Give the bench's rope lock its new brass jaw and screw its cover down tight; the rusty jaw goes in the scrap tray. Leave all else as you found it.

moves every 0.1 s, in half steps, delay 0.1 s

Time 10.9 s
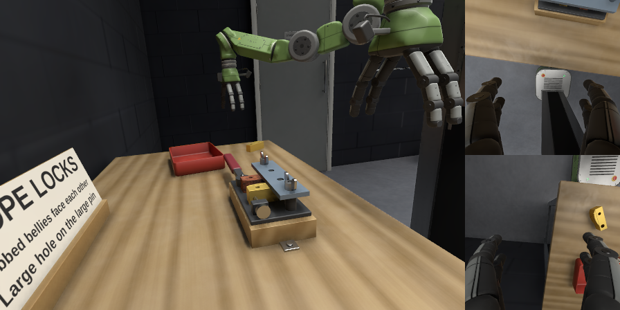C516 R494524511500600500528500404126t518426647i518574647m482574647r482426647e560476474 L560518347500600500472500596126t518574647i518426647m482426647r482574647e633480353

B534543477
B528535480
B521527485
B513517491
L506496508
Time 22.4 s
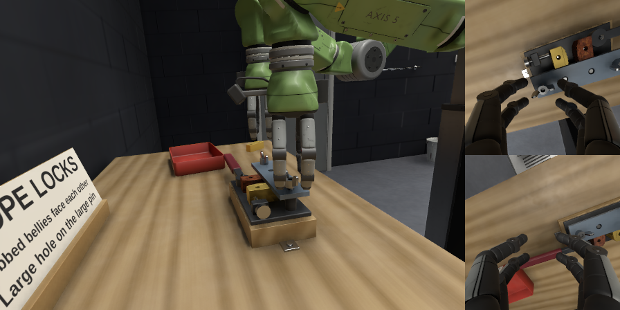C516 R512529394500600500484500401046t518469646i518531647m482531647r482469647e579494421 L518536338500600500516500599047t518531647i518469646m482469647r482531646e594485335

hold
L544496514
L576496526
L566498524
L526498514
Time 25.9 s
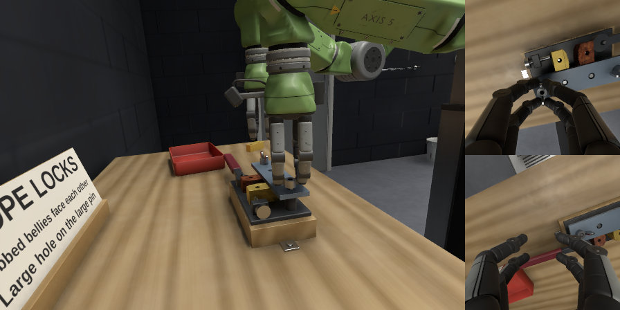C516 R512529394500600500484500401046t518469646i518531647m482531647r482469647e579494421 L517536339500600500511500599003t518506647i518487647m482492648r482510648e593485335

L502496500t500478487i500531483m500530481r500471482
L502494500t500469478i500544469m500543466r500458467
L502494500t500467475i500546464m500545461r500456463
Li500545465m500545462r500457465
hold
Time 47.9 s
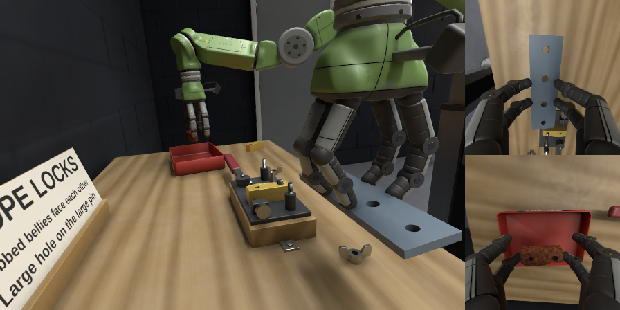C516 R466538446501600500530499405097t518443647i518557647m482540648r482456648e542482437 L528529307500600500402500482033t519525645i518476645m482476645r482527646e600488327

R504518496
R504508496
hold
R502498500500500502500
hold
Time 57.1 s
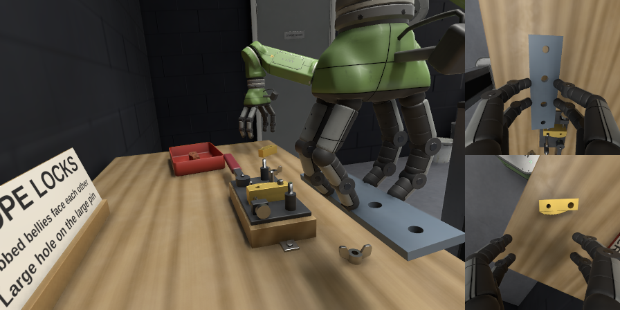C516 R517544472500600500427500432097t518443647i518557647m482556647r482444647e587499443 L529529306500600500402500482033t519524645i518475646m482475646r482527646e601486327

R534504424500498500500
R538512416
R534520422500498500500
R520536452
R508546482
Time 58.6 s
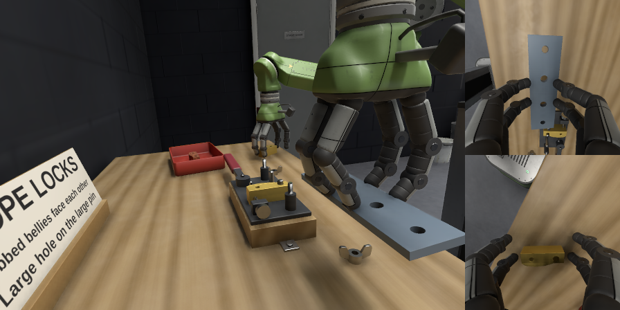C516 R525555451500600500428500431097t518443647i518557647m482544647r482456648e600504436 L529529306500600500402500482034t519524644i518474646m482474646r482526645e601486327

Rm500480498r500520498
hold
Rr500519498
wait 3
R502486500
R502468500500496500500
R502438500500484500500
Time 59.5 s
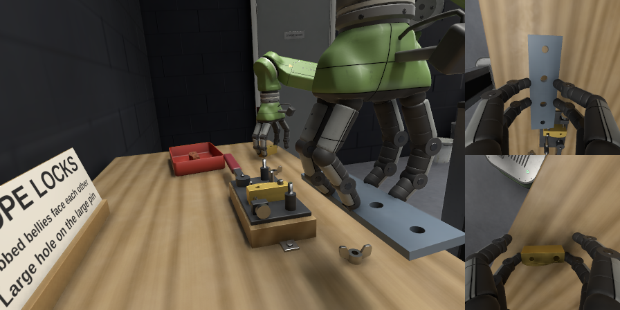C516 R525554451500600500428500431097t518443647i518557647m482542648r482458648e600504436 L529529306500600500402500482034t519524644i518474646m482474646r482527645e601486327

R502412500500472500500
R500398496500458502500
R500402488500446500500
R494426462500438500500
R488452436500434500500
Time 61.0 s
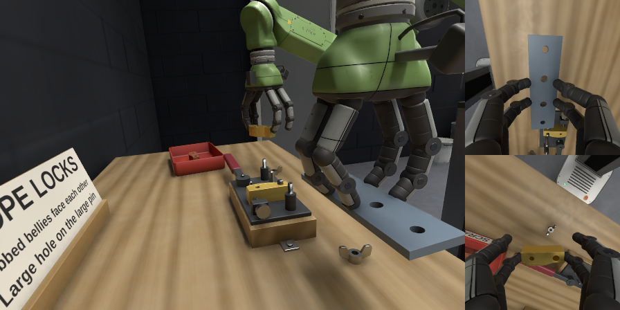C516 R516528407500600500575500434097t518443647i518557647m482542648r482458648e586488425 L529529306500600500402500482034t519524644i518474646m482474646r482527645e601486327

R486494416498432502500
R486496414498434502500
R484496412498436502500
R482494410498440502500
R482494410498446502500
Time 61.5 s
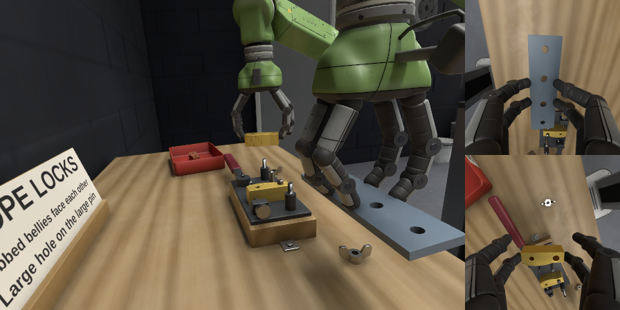C516 R511529383500600501599500490097t518443647i518557647m482542648r482458648e578484415 L529529306500600500402500482034t519524644i518474646m482474646r482527645e601486327

R484498414498456502500
R488512434498472502500
R492524456498486500500
R498524480
R500516496498500502500
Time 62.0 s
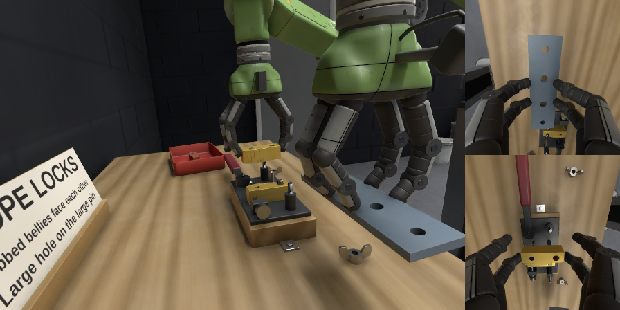C516 R507532365501600501598499519097t518443647i518557647m482542648r482458648e572481406 L529530306500600500402500482034t519524644i518474646m482474646r482527645e601486327

R502508504
hold
R502496504
hold
hold
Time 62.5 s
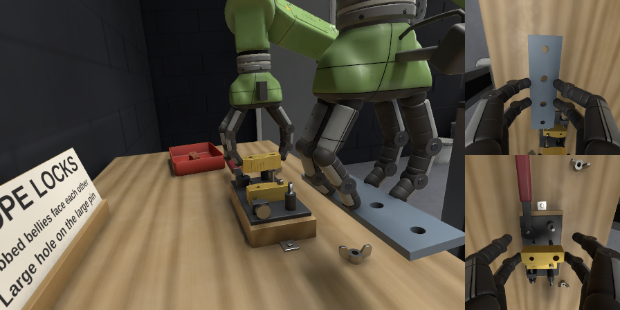C516 R507535365500600500598500519097t518443647i518557647m482542648r482458648e572482407 L529529306500600500402500482034t519524644i518474646m482474646r482527645e601486327

R502496502
hold
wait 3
R502496504
R504496504
hold
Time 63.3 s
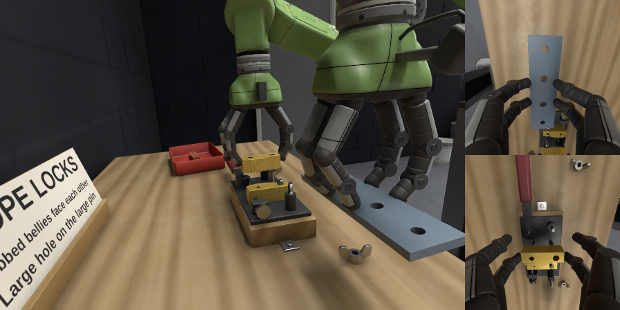C516 R507535366500600500598500518097t518443647i518557647m482542648r482458648e572482407 L529530306500600500402500482034t519524644i518474646m482474646r482527645e601486327

hold
Lt500468483i500545478
hold
R500496502
R498498502
R498502500
R500504500498498500500
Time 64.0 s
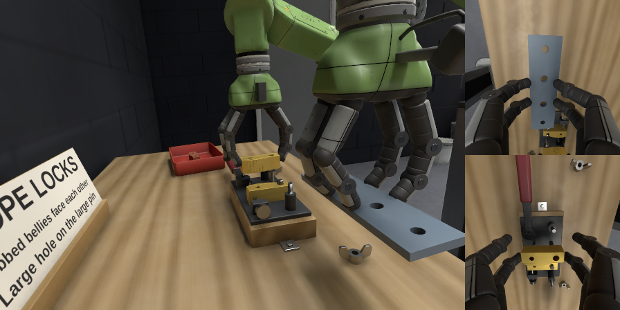C516 R506535365500600500598500519097t518443647i518557647m482542648r482458648e572482407 L529530306500600500402500482034t519524644i518474646m482474646r482527645e601486327

R502504502
R504506504
R504506502
R504508502
R502508502
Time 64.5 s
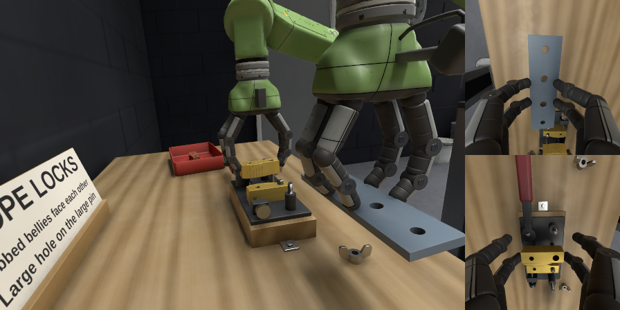C516 R506538365500600500598500519097t518443647i518557647m482542648r482458648e572483407 L529530306500600500402500482034t519524644i518474646m482474646r482527645e601486327

R502508502
R502508502
R504508502
R504508502
R502508502
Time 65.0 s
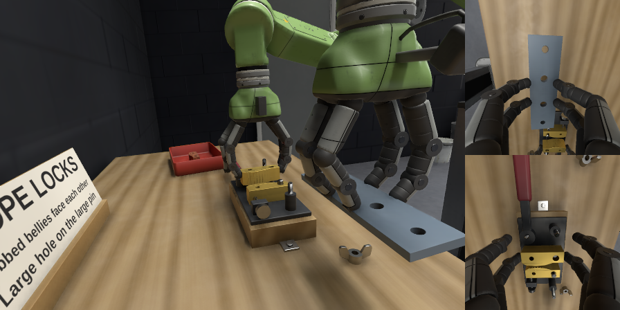C516 R506541365500600500598500519097t518443647i518557647m482542648r482458648e572484407 L529530306500600500402500482034t519524644i518474646m482474646r482527645e601486327

R502508504
R502506504
R502506504
R504506502
R504502502
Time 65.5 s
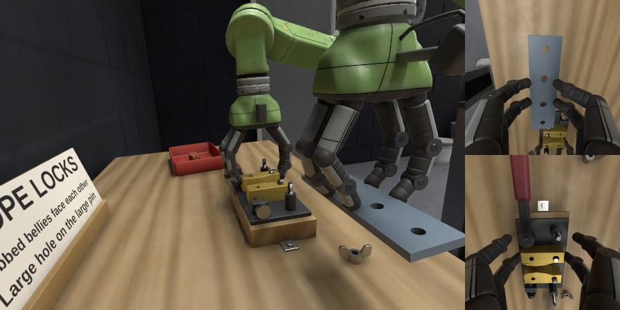C516 R506544365500600500598500519097t518443647i518557647m482542648r482457648e572485407 L529530306500600500402500482034t519524644i518474646m482474646r482527645e601486327

hold
R502496504
hold
Rm500510500r500490500
Rm500519499r500483499
Rm500521497r500479497
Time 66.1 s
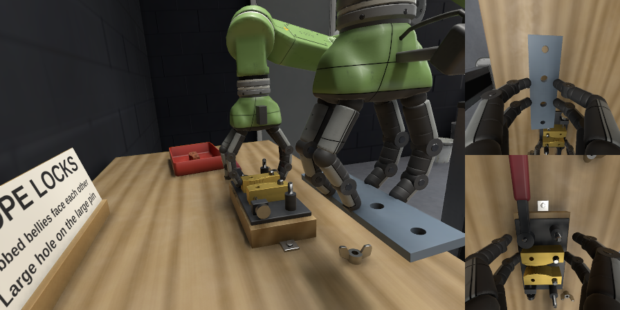C516 R506544365500600500598500519097t518443647i518557647m482545648r482454649e572485407 L529530306500600500402500482034t519524644i518474646m482474646r482527645e601486327

R502502502m500514498r500488498
Rm500501499r500499499 Lt500469484m500545477
Rm500496500r500505500
Rm500495500
R504498502m500497500
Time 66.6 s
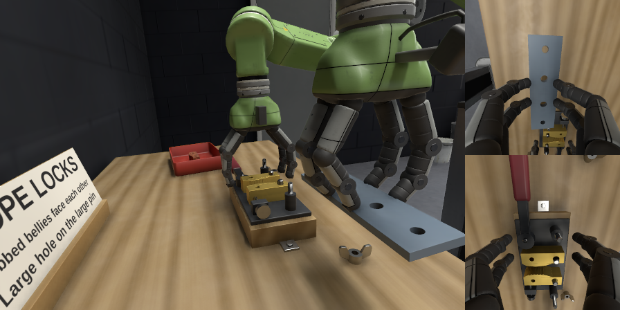C516 R506545365500600500598500519097t518443647i518557647m482558646r482443647e572485407 L529530306500600500402500482034t519524644i518474646m482474646r482527646e601486327

hold
Rr500501500
hold
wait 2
R502490502t500505500i500496500m500493500r500506500 L502494502
R502476502t500511500i500490500m500488500r500511500
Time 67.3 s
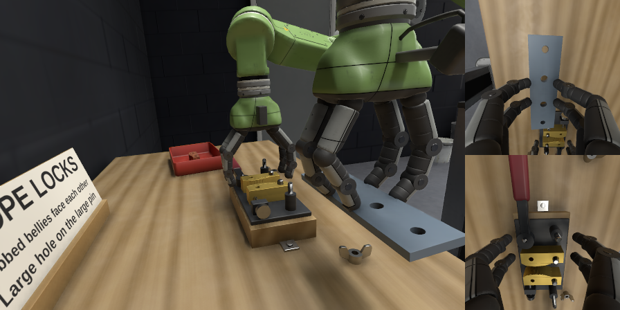C516 R507544365500600500598500519095t518445647i518556647m482555646r482445647e572485407 L529529306500600500402500482034t519524644i518474646m482474646r482527646e601486327

R502458502500496500500t500511500i500489500m500487500r500512500
R504444506500488500500t500508500i500489500m500487500r500512500 L502496504
R510438524500472500500t500504500i500489500m500488500r500512500 L500496514
R516442546502456500500t500504500i500489500m500488500r500512500 L494498530
R524462566502446500500t500506500i500488500m500488500r500512500 L486500558
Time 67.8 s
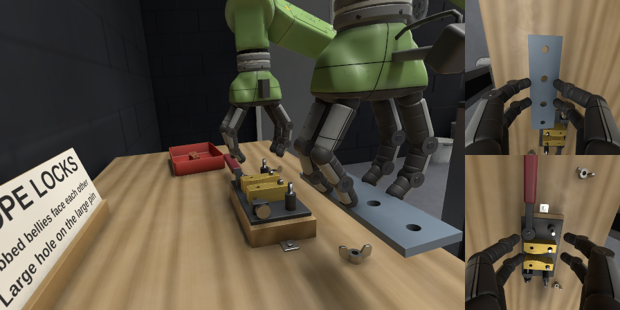C516 R508531370499600500593501537065t518457647i518539647m482535646r482464647e574482409 L528530309500600500402500482034t519524644i518474646m482474646r482527646e601486328

R528484576500440498500t500508500i500488500m500488500r500512500 L480500582
R528498582500436498500t500512500i500488500m500495500r500505500 L476500598
R526500582500434500500t500512500i500494499m500495500r500505500 L472500604
R528500580502434500500m500499500r500501500 L470500606
R528502578502436498500t500508498i500485496m500484496r500516496 L474500604
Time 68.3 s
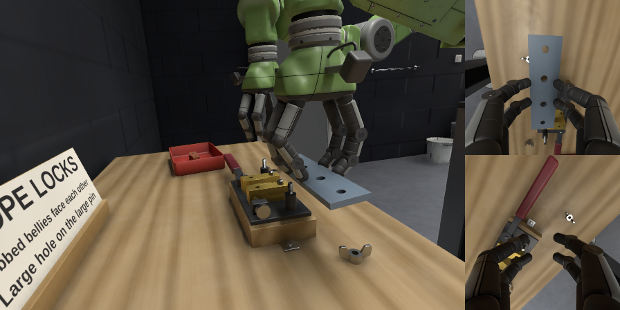C516 R515529390499600499558501582036t518473647i518525646m482524646r482475647e585483420 L521531333500600500402500482034t519524644i518474646m482474646r482527646e596486335

R528506578502438498500t500502500i500498500m500499500r500502500 L476500598
R528516574502440500500t500506498i500494498m500493498r500507498 L478500590
R522538554502448500500t500501501i500505502m500506502r500495502 L482502574
R514558530500458500500r500496501 L486506556502502502500
R506562512500472500500 L492508530
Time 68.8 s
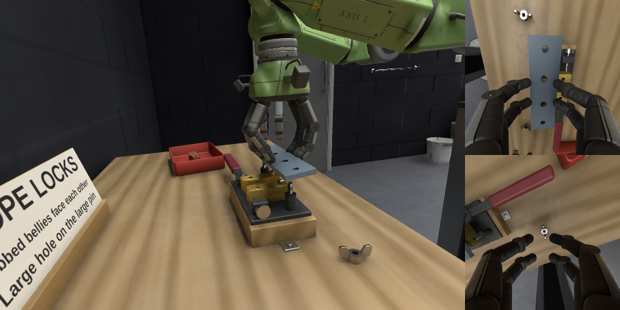C516 R520537406500600500512500599028t518478646i518521646m482521646r482479646e594485427 L515532355500600500402500482034t519524644i518474646m482474646r482527646e590486343

R502552502500484500500 L498508510
R502534498 L500504500
R504520498 L502500498
R504510498 L504498500
hold
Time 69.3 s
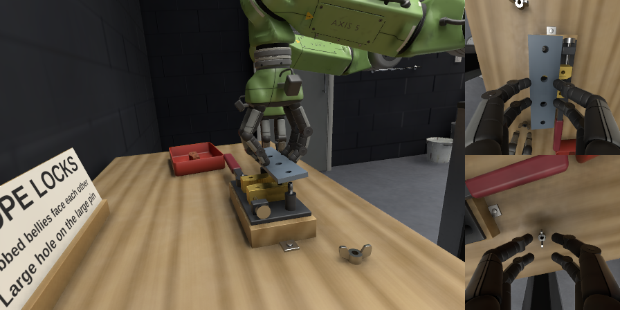C516 R520546406500600500505500600029t518477647i518523647m482523647r482477646e595488428 L514534356499600500402500483034t519524644i518474646m482474646r482527646e590486344

hold
hold
hold
hold
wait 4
R502498498
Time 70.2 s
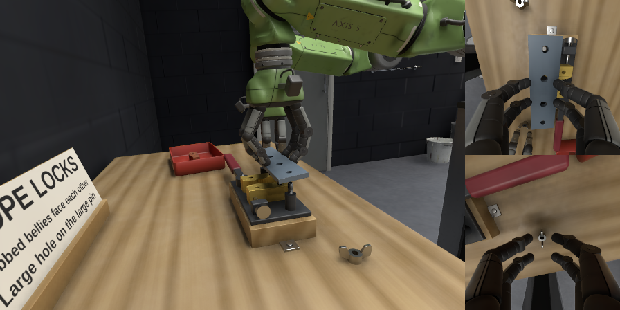C516 R520546406500600500505500600029t518477647i518523647m482523647r482477646e595488427 L514534356499600500402499483034t519524644i518474646m482474646r482527646e590486344

hold
hold
hold
L504500500498500504500
L506504498498500512500
L508506498498498518500
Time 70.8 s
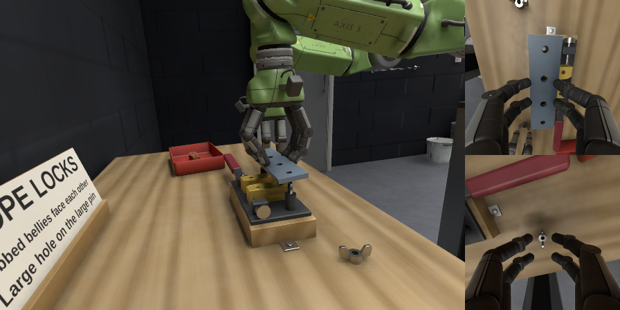C516 R520546406500600500505500600029t518477647i518523647m482523647r482477646e594488427 L514535356496600500402496483034t519524644i518474646m482474646r482527646e592488344

L506506498498498514500
L504506500
L502508500
R502500500 L502510500
L502508500
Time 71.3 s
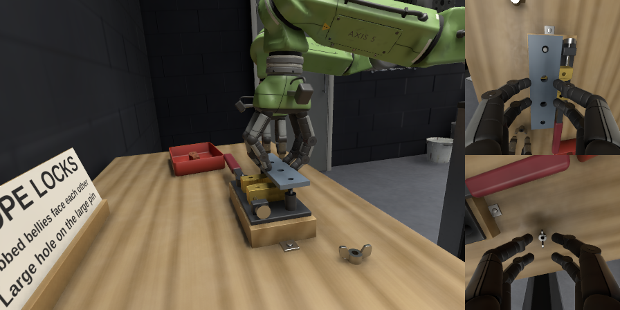C516 R520546406500600500505500600029t518477647i518523647m482523647r482477646e594488427 L515538356490599498402490482034t519524644i518474646m482474646r482527645e596491343

L502506500
L502508500
L504508500
L504508500
L502506500
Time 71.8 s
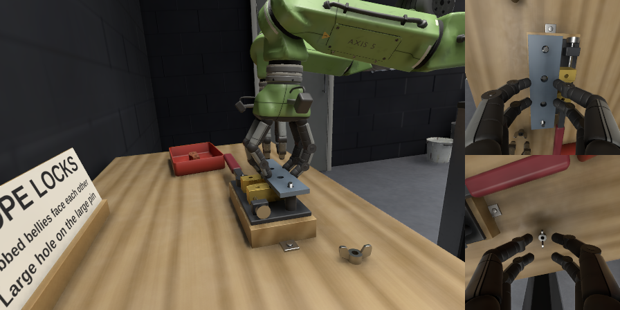C516 R520546406500600500505500600029t518477647i518523647m482523647r482477646e595488427 L515541356490599499402490482034t519524644i518474646m482474646r482527645e596492343

hold
L502500500
hold
hold
L502496500
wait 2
R502498500 Lt500469485i500545477
R502502500 L502498500t500479492i500532488m500532488r500465483
R502512500 Lt500495498i500508498m500508498r500491497
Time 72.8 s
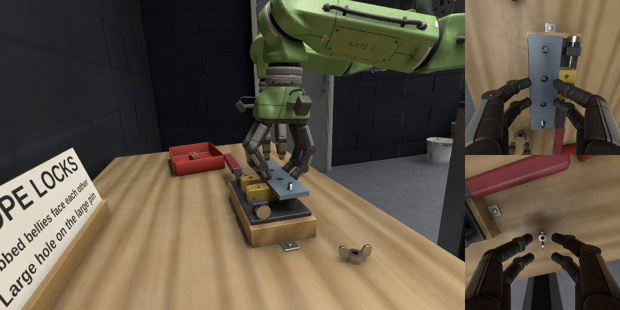C516 R520546406500600500505500600029t518477647i518523647m482523647r482477646e594488427 L515541356490599499402490482034t519524644i518474646m482474646r482527645e596492343

R502526500 Lt500501500i500499500m500499500r500501500
R502538500502500500500 Lt500501500i500499500m500499500r500501500
R502542500 Lt500502500i500498500m500498500r500502500
R502532500 Lt500503500i500498500m500498500r500503500
R502518500 Lt500509501i500491500m500492500r500508500
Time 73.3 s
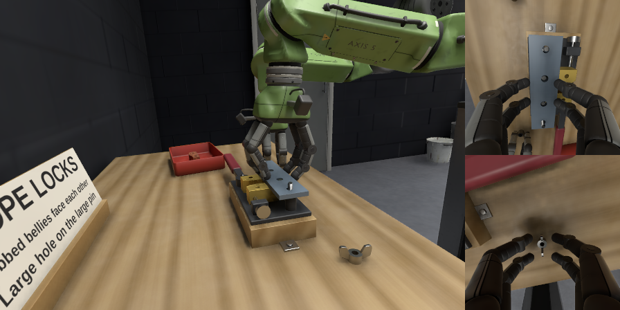C516 R520555406500600501505499600029t518477647i518523647m482523647r482477646e594491427 L515541356490599499402490482039t519526644i518471647m482471647r482529646e596492343

R502506500 Lt500513502i500491500m500491500r500509501
hold
Lt500503501i500497500r500503501
hold
Rt500504500i500496500m500496500r500503500 L502496498500500498500
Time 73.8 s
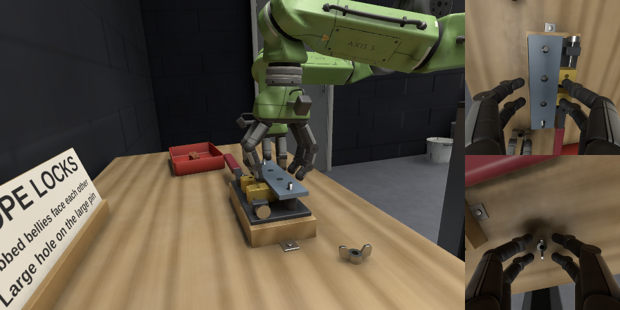C516 R520556406500600500505500600029t518477647i518523647m482523647r482477646e594491427 L515541356490599499402490482059t519538646i518463647m482463646r482538647e596492343

Rt500505500i500495500m500495500r500505500 L502488498502500486500
Rt500505500i500494500m500495500 L502474498504498480500
Rt500505500i500494500m500495500r500505500 L504452492502488486500
Rt500505500i500494500m500495500r500505500 L512442478500476496500
Rt500505500i500494500m500495500r500505500 L526452452500458500500
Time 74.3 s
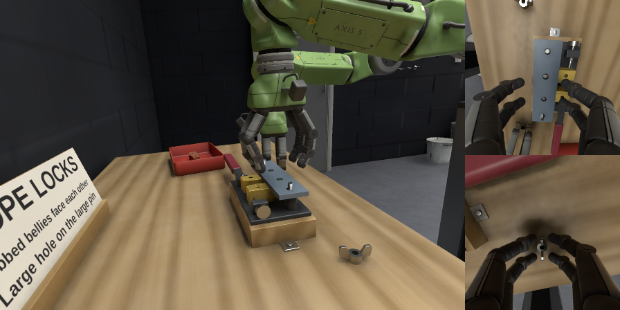C516 R520556406500600500505500600013t518485647i518515647m482516647r482484646e594491427 L515532354500600500404500473058t519537647i518463647m482463646r482538647e591486343

Rt500505500i500494500m500495500r500505500 L540472430500442500500
Rt500505500i500494500m500495500r500505500 L542488420500432498500
R502500498t500505500i500494500m500495500r500505500 L540496420500426498500
Rt500505500i500494500m500495500r500505500 L538500422500424498500
R500500500t500500499i500499499m500494500r500505500 L540502424500426498500
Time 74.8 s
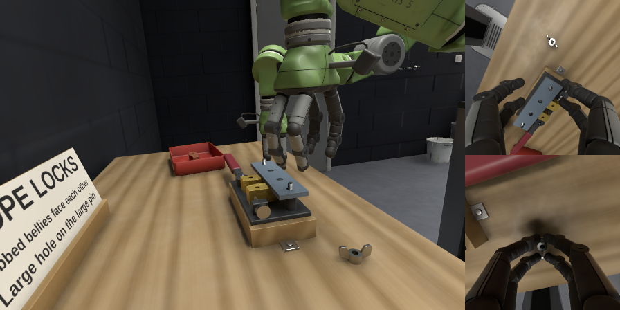C516 R520556406500600500505500600001t518492647i518508648m482509647r482491647e594491427 L525529335500600501436500423058t519537647i518463647m482463646r482538647e599489336

Rt500504498i500494497m500496498r500503498 L540504424498428500500e530508478
Rt500518491i500474486m500477487r500522488 L538514428498430500500e530506482
Rt500530482i500460471m500462472r500538472 L530538446500436498500e526514488
R502496500t500535475i500453460m500456463r500545463 L522560466500448498500
R502484500 L510566484498466500500
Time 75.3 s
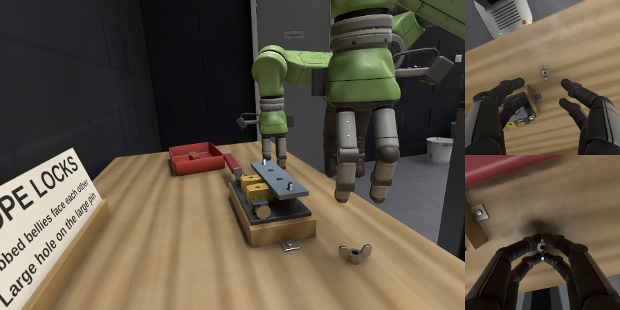C516 R520556406500600501505499600000t518494646i518507647m482506646r482493645e594491427 L534536319500600501490501401058t519537647i518463647m482463646r482538647e607494332

R500464500500496500500t500533476r500543465 L502554496498482500500
R502438502500484500500 L502538500500492500500
R502416502500472500500t500532477 L502520500
R502406498500460500500 L502508500
R500412488500452500500 L504504502
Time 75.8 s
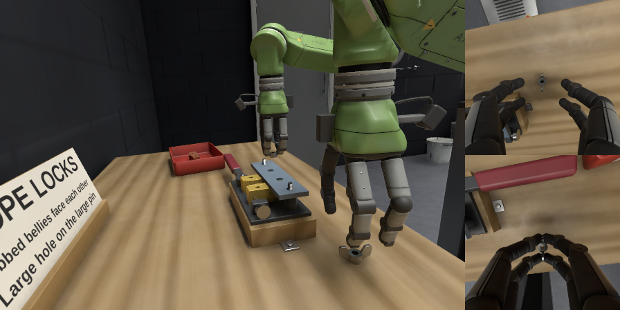C516 R520542406499600500491500600000t518494646i518507647m482506646r482494645e595487427 L534546318500600500499500400058t519537647i518463647m482463646r482538647e608497332

R490434460500444498500
R482462432500442498500
R476484416500442500500
R474496410500444500500
R476498412500450500500
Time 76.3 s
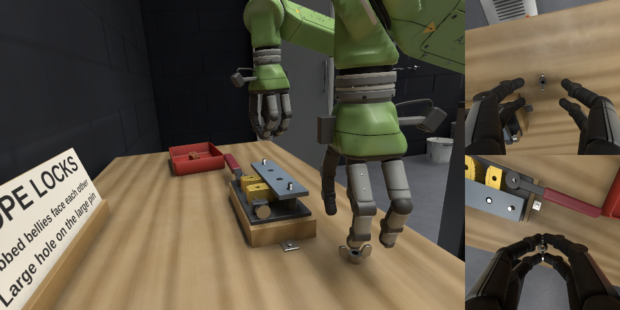C516 R515530389500600501440500580000t518494646i518507647m482506646r482494645e585478420 L534546318500600500498500400058t519537647i518463647m482463646r482538647e608497332

R480500418500460500500 L502498500
R484504432498472500500
R488510450498484502500
R494514476498494502500
R498514492
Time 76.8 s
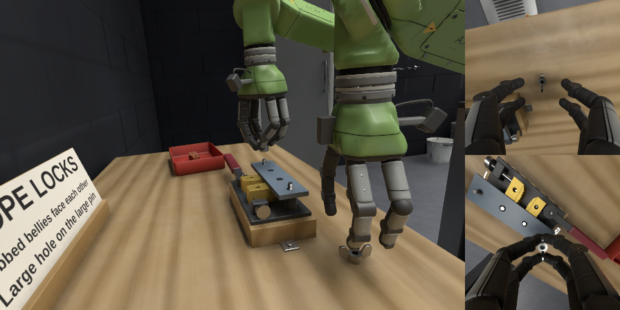C516 R511532373500600501423499564000t518494646i518507647m482506646r482494645e577476412 L534546318500600500498500400058t519537647i518463647m482463646r482538647e608497332

R500508502
R502504502
hold
hold
hold
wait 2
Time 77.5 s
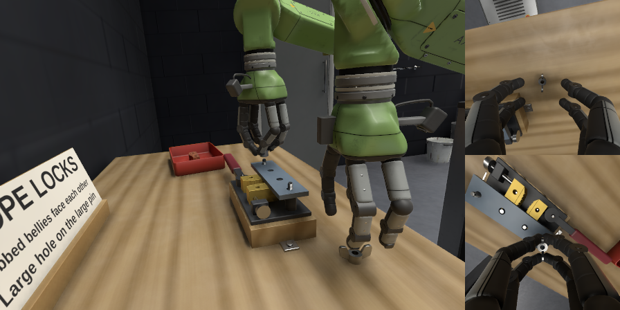C516 R511534373500600500424500564000t518494646i518507647m482506646r482494645e577476412 L534546318500600500498500400058t519537647i518463647m482463646r482538647e608497332

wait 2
R502498502
R502500504
hold
R502498502
hold
Lt500499500i500501500m500501500r500499500
R502502500 L504506502t500493500i500507500m500507500r500493500
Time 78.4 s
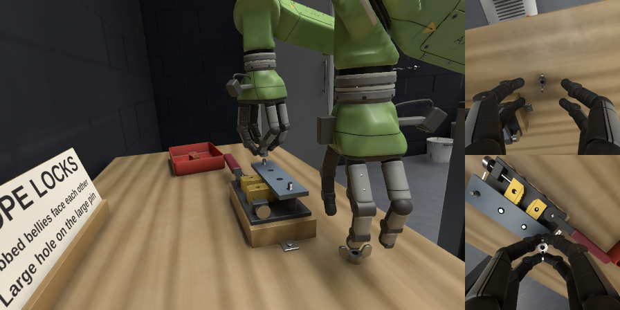C516 R511534373500600500424500564000t518494646i518507647m482506646r482494645e577476412 L534546318500600500498500400058t519537647i518463647m482463646r482538647e608497332

R504508500 L506518502498498500500t500488500i500512500m500512500r500488500
R504508500500514500500 L506532502t500488500i500512500m500512500r500488500
R502506502500532500500 L504542500500498500500t500494499i500509498m500509498r500491498
R502504502500552500500 L502538500t500499500i500501500m500501500r500499500
R502506502500564500500 L500524500t500498499i500503499m500503499r500496499
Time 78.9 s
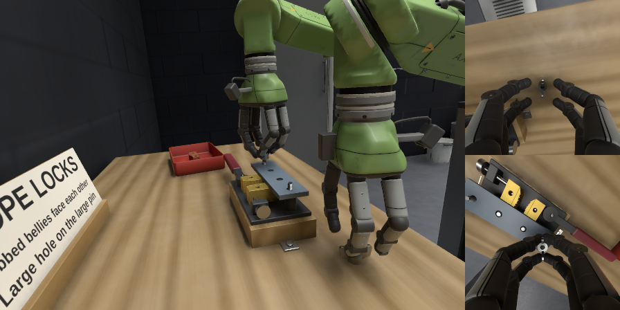C516 R511535373500600500434500575000t518494646i518507647m482506646r482494645e577478412 L534553318501600500500500400032t519524646i518476646m482476646r482524646e610499332

R502506502500574500500 L502512502t500485495i500520493m500520493r500479493
R502506502500582500500 Lt500499501i500501501m500501501r500499501
R502504502500588500500 Lt500504502r500505502
R504504502500592502500
R504504502500598500500 Li500496501
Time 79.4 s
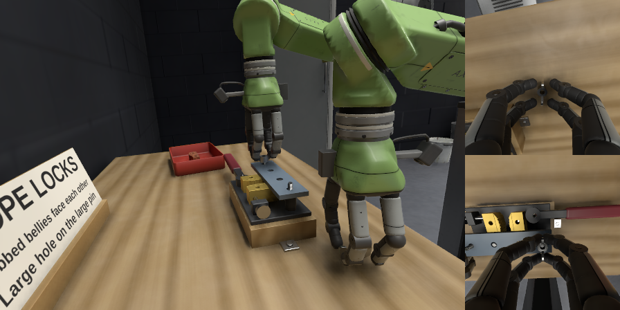C516 R511537373500600500500500600000t518494646i518507647m482506646r482494645e577481412 L534556318500600500500500400027t519522646i518479646m482479646r482521646e610500332

R502506502500600500500 L500498500m500499500
R502504502500594500500
R502504502500584498500
R502504502498556498500
R502504504498526498500
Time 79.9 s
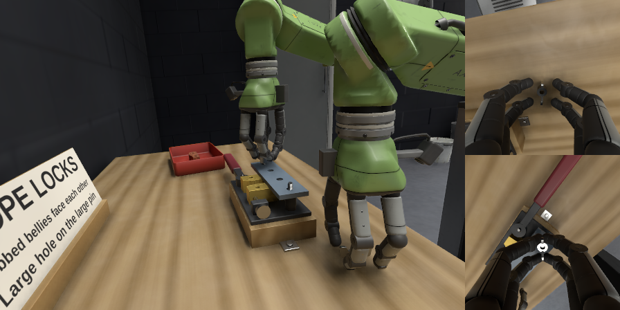C516 R511537373499600501573500568000t518494646i518507646m482506646r482493645e577484411 L534556318500600500500500400030t519523647i518477647m482477647r482523646e610500332

hold
hold
R502498502500500500500
hold
hold
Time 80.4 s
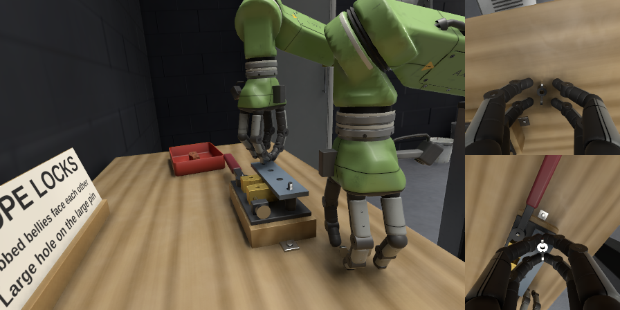C516 R511537373499600502577500563000t518494646i518507646m482506646r482493645e577484411 L534556318500600500500500400030t519523647i518477647m482477647r482523646e610500332

hold
R502498502500500500500
hold
hold
hold
